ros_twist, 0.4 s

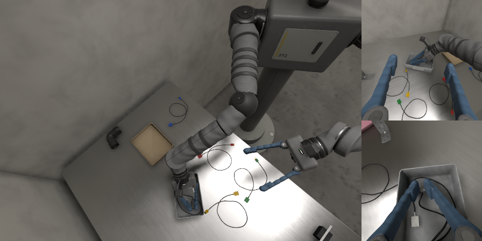R 778 -331 30, 64 36 -68, 43 -90 -8, 11. L 617 -138 294, 44 -82 -38, -89 -44 -8, 110. Camera 757 -285 928, -38 -19 -90, -22 97 -11

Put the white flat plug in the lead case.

right_twist: {linear: {x: 0.000, y: 0.000, z: 0.000}, angular: {x: 0.00, y: 0.00, z: 0.00}}
right_gripper: {position: 0.022}
left_twist: {linear: {x: 0.000, y: 0.000, z: 0.000}, angular: {x: 0.00, y: 0.00, z: 0.00}}
left_gripper: {position: 0.110}
